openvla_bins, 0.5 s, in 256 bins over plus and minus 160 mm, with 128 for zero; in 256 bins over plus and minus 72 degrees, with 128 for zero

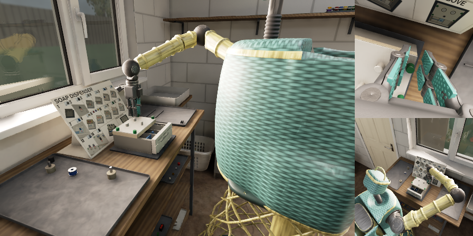R -231 -33 1099, 0 93 36, 33 -34 88, 25. Base. Camera 1397, -1 -93 -37

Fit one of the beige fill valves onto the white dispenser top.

128 106 119 128 128 128 54 128 128 128
